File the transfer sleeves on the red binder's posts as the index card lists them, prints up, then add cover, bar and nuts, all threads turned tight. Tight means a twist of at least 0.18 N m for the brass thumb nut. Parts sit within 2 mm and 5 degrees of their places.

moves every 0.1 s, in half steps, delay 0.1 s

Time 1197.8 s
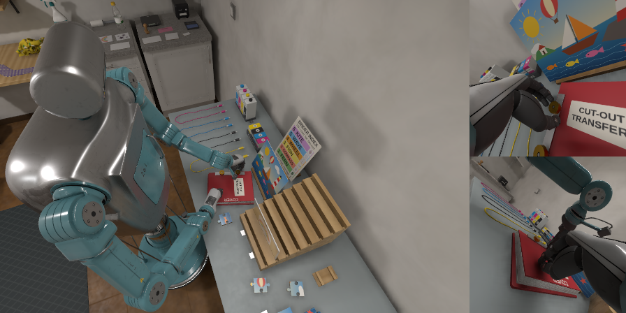C554 R480748372521586547534448579000t516546621i525552626m505550625e437691270 L502746407500600500439500421032t515477624i524430625m507430625e422697424

Rt500500501
L501500498t500498500i500503500m500503500
Ri498496499m501498499 L502500495t500493500i500508500m500509500
L505502489t500494500i500506500m500505500
L504502491500502500500t501492499i499504499m499503499
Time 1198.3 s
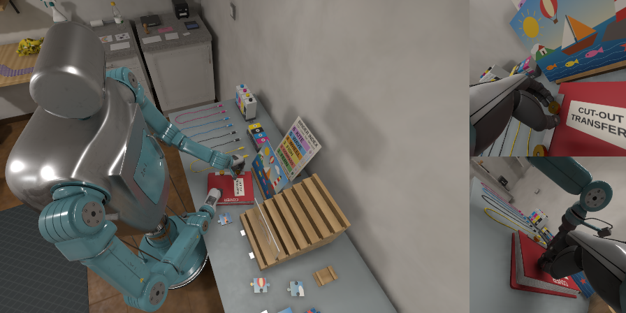C554 R480748372521586547534448579000t516546622i525551626m505549625e437691270 L502746406500600500439500421023t515473624i524434626m507435625e423697423

Rt500501500i498495498 L502502495500504500500t501487496i499506497m499504497
L502500496498502499500
Ri498496498 L501500498498498499500t502487496i499510498m500506498
Rt500503500m500498498 Lt502487497i499512498
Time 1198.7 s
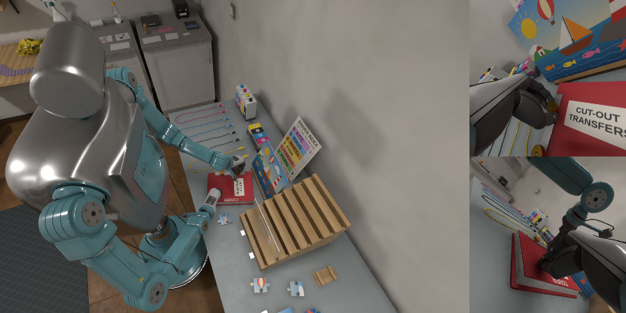C554 R480748372521586547534448579000t515546622i524550626m506549625e437691270 L502747406500600500439500421018t515468623i524433625m506438624e423697423

Ri498496498m500497498 L503500497500504500500t502486496i499512497m500506498
Rt501505499 L503500497500516500500t502484495i499512497m500506498e499500522
Rt501505498i499495498m500496498 L502500496500528500500t502483494i499513496m500507498
Rt501506498i499494498 L502500496498536499500t502482494
